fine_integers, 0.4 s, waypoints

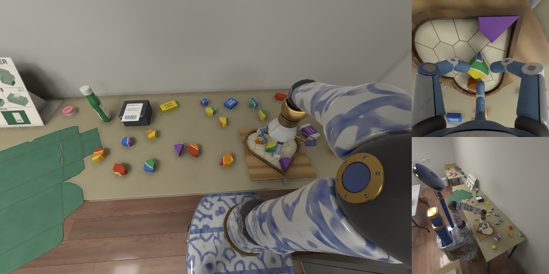R 314 -128 36, 1 -2 -100, -24 97 -3, 40, tips 0 -29 133, 24 14 132, -24 14 133. Base. Camera 13 146 535, 59 -4 -81, -6 -100 0
31355,-12813,3624,-3819,31113,-402,4032,0,-2896,13270,2379,1360,13246,-2437,1402,13286,0,0,0

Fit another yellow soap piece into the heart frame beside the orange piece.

32502,-11568,5971,-3682,31143,-395,4817,0,-3253,13269,2744,1637,13240,-2814,1604,13284,-4,6,1
